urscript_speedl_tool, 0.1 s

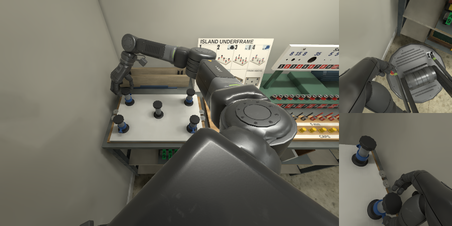R -223 472 476, 0 100 0, -76 0 -65, 54, tips 15 12 124, 24 81 125, 6 81 125, -10 40 66, -21 40 59. L -177 627 -106, 68 71 -17, 56 -66 -51, 96, tips 15 12 123, 21 -106 124, 4 -106 125, -13 -107 122, -28 -104 102. Base. Head -46 54. Camera 1417, 1 82 58, 100 -1 0

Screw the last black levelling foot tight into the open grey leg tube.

speedl(in_tool([0.000, 0.003, -0.005, -0.01, -0.02, -0.64]), a=5) # right
rq_move(112) # right
set_thumb([0.000, 0.000, 0.000]) # right
set_index([0.000, 0.000, 0.000]) # right
set_middle([0.000, 0.000, 0.000]) # right
set_ring([0.000, 0.000, 0.000]) # right
set_little([0.000, 0.000, 0.000]) # right
speedl(in_tool([0.000, 0.000, 0.000, 0.00, 0.00, 0.00]), a=5) # left
rq_move(0) # left
set_thumb([0.000, 0.000, 0.000]) # left
set_index([0.000, 0.000, 0.000]) # left
set_middle([0.000, 0.000, 0.000]) # left
set_ring([0.000, 0.000, 0.000]) # left
set_little([0.000, 0.000, 0.000]) # left
set_base([0.000, 0.000, 0.00])
set_head([0.00, 0.00])
